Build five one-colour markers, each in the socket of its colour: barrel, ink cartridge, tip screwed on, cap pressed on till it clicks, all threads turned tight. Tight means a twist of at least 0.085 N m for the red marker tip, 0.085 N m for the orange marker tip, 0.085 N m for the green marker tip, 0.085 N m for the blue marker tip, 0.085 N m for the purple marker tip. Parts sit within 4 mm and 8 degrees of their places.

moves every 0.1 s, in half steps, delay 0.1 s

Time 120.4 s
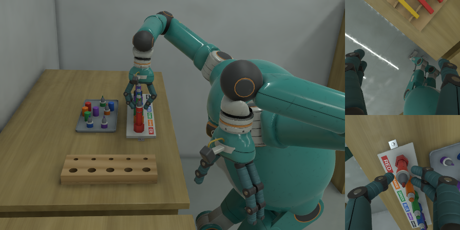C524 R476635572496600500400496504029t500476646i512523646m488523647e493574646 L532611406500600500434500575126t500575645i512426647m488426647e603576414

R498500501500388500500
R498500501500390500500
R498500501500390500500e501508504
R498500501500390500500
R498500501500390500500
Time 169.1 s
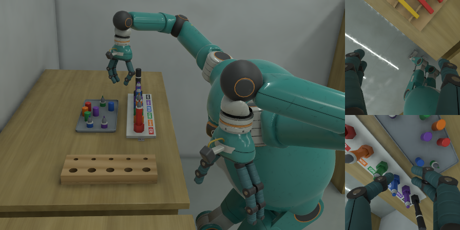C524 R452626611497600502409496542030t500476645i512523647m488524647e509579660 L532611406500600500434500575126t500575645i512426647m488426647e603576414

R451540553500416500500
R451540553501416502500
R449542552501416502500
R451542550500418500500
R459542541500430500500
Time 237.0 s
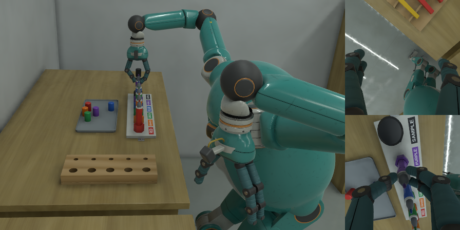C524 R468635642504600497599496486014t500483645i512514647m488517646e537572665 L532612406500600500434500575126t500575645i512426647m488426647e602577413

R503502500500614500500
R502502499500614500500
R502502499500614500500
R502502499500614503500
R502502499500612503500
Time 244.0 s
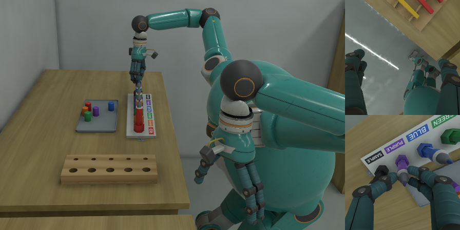C524 R468635642499600497459496409016t500483645i512516647m488516646e540571665 L532611406500600500434500575126t500575645i512426647m488426647e602577413

R502500499500614503500m500492497
R500500497501614502500t500511496i500491497
R500500497500614500500t500512495i500490496m500491496e501490494
R499500498498614501500m500491497
R499500498498614501500
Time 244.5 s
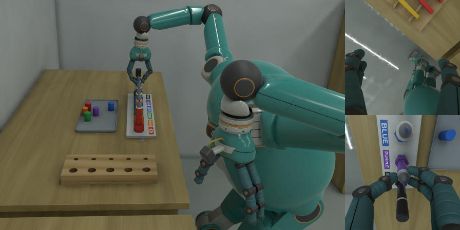C524 R468635642496600500400496491015t500484645i512516646m488516646e542567663 L532612406500600500434500575126t500575645i512426647m488426647e602577413

R500500497500614500500i500491497
R499500498500616500500t500511496i500492497m500493498
R499500498500614500500t500512495i500491497m500491497
R499500498501614502500
R497500500501614502500e491490492
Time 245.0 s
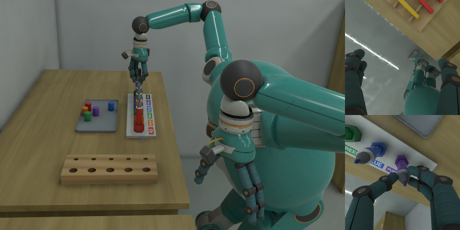C524 R468635641498600503445496583015t500484645i512516646m488516646e540563660 L532612406500600500434500575126t500575645i512426647m488426647e602577413

R497500500500616503500
R497500500498616501500
R497500500500614500500
R497502500500614500500
R498500501501610502500
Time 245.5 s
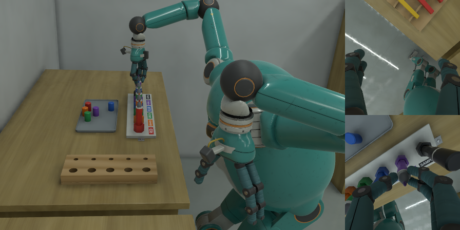C524 R468635641502600504547496588015t500484645i512516646m488516646e537559657 L532612406500600500434500575126t500575645i512426647m488426647e602577413

R498500501501588502500
R498500501498562501500t500510496i500491497m500493497
R498500501498534501500t500508497i500493497m500494498
hold
R500500500
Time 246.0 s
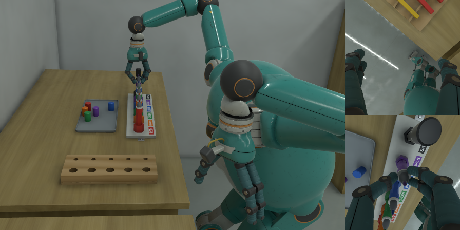C524 R467635641503600502589496546015t500484645i512517646m488516646e536554652 L532612406500600500434500575126t500575645i512426647m488426647e602577413

Ri500493498
hold
hold
Rt500506498i500494498m500495498
R500498500t500502499i500498499m500498499
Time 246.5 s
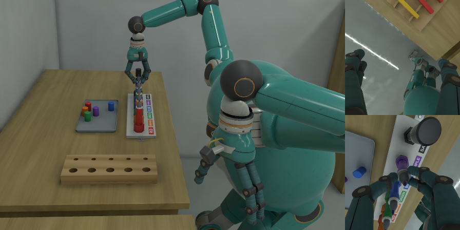C524 R467635641503600502589496546015t500484645i512517646m488516646e536554652 L532612406500600500434500575126t500575645i512426647m488426647e602577413

R500498500500492500500t500499500i500501500m500501500
R500500500500476500500t500498500i500502500m500502500
R502500499502442499500t500497500i500503500m500503500
R502496499502410499500t500496500i500504500m500504500
R502496499500394500500t500495500i500504500m500504500
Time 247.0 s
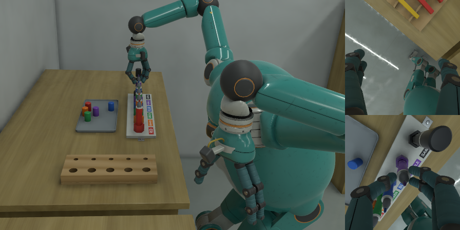C524 R468635641503600503570496571021t500481645i512519646m488519646e536556654 L532612406500600500434500575126t500575645i512426647m488426647e602577413

R503496500499390498500
R503498500499390498500m500502500
R503500500502390499500
R502500499502390499500
R503500500500392500500
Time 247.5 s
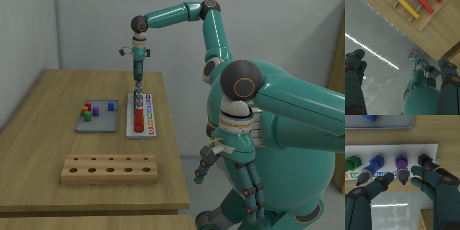C524 R468634641499600504475496597029t500476645i512523646m488523646e539561659 L532612406500600500434500575126t500575645i512426647m488426647e602577413

R501500502499392498500
R501500502500390500500
R501500502500390500500
R501500504502390499500
R500500503502390499500
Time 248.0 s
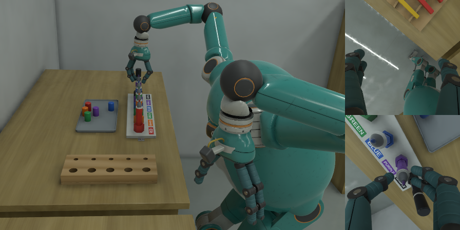C524 R468634642496600501404496529029t500476645i512523646m488523646e542565662 L532612406500600500434500575126t500575645i512426647m488426647e602577413

R498500501500390500500
R498500501499390498500
R500500503500390497500
R500500503502390499500
R498500501500390500500
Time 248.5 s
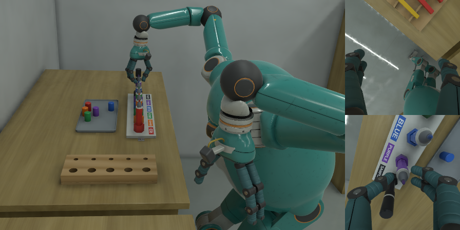C524 R468634642497600497426496433029t500476645i512523646m488523646e542568664 L532612406500600500434500575126t500575645i512426647m488426647e603577413

R498500501500390500500
R497502500500390500500
R497502500500390500500
R497504500500394500500t500504500i500496500m500496500
R500506500502420499500i500495500
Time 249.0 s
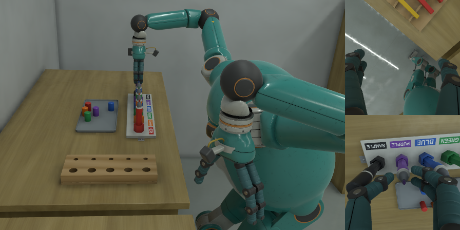C524 R468634642500600496519496402029t500476645i512523646m488523646e539572666 L532612406500600500434500575126t500575645i512426647m488426647e602577413

R500504500502448499500t500504500m500495500
R500502500500474500500t500504500i500495500m500495500
Rt500504500i500495500m500495500
Rt500504500i500495500m500495500
R500500500500504500500t500502499i500499499m500499499
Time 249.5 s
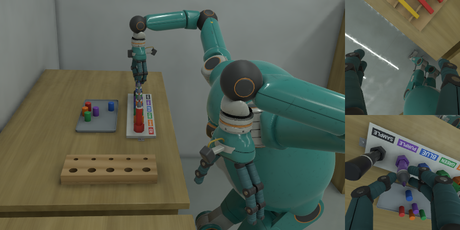C524 R468635642502600497551496414018t500481646i512516647m488516647e538573666 L532612406500600500434500575126t500575645i512426647m488426647e602577413

R500500500500528500500t500507497i500496498m500496498
R500500500500556500500t500512495i500492497m500492497e506500501
R502500499500584500500t500513495i500490497m500491497
R503500500501604502500m500490497
R503500500501612502500m500491497
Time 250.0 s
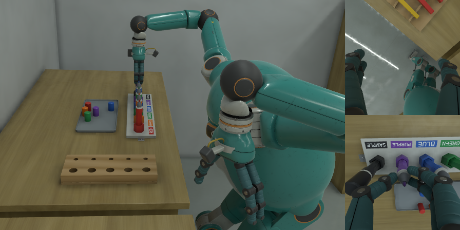C524 R468635642500600496505496400015t500483645i512516646m488515646e539573666 L532612406500600500434500575126t500575645i512426647m488426647e602577413

R502500499498614501500i500490496
R502500499498616501500e509490495
R502500499500616500500
R500500497500614500500
R500500497500614500500
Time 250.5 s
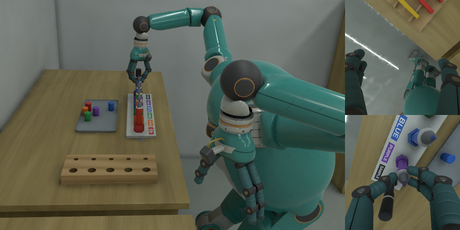C524 R468635642497600498415496448015t500483645i512516646m488515646e542569664 L532611406500600500434500575126t500575645i512426647m488426647e602577413

R500500497500614503500
R500500497500616503500
R500500497500614500500
R499500498500614500500e491494495
R497500500498614501500
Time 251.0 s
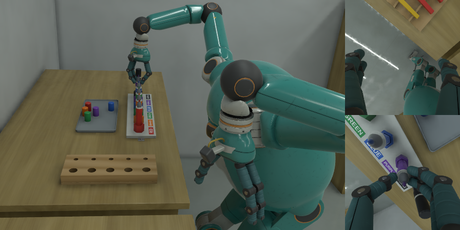C524 R468636641497600503419496559015t500483645i512516646m488515646e541564662 L532612406500600500434500575126t500575645i512426647m488426647e602577413

R497500500498614501500
R499500498500616500500
R499500498501614502500
R497500500501614502500
R497500500500614500500
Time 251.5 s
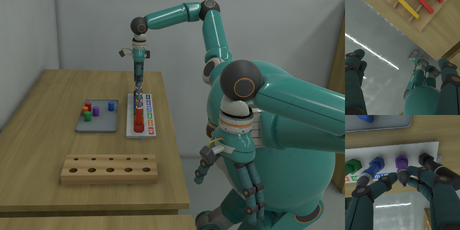C524 R468636641500600504502496600015t500483645i512516646m488515646e539562659 L532612406500600500434500575126t500575645i512426647m488426647e602577413

R498500501498616501500
R497500503500610503500
R498500501501588502500e493486488
R498500501500562500500
R500500500500534500500
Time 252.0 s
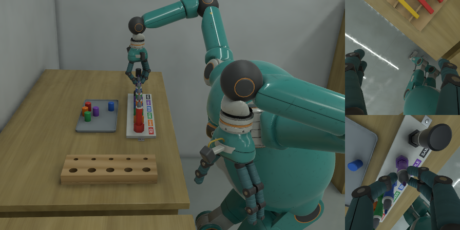C524 R468636641503600503582496557015t500483645i512516646m488515646e536557655 L532611406500600500434500575126t500575645i512426647m488426647e602577413

R500500500
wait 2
Rt500506498i500495499m500496499
R500498500t500499500i500499500m500499500
R500498500500492500500t500498500i500501500m500501500
R500498500500476500500t500497500i500503500m500503500
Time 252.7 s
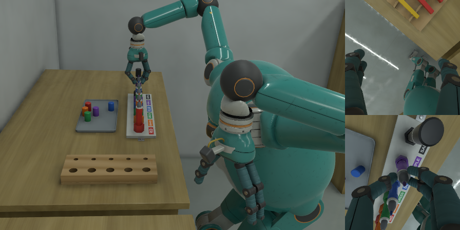C524 R468636641503600502587496549016t500482645i512516647m488516646e536556654 L532612406500600500434500575126t500575645i512426647m488426647e603577413

R500498500500442500500t500497500i500504500m500504500
R502498499499410498500t500496500i500506500m500506500
R502496499499394498500i500504500
R502496499500390500500
R503498500502390499500t500499500
